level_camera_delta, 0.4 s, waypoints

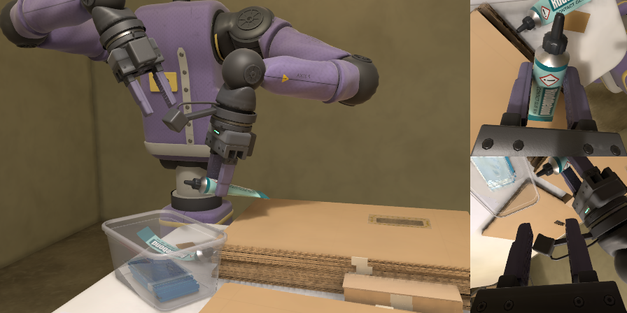R -116 36 688, 44 88 -15, 78 -30 55, 30. L -31 162 694, -24 97 9, -45 -19 87, 28. Camera 284, 0 17 99, 100 2 0

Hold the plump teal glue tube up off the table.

R514511485542579465500 L509486474493536519498
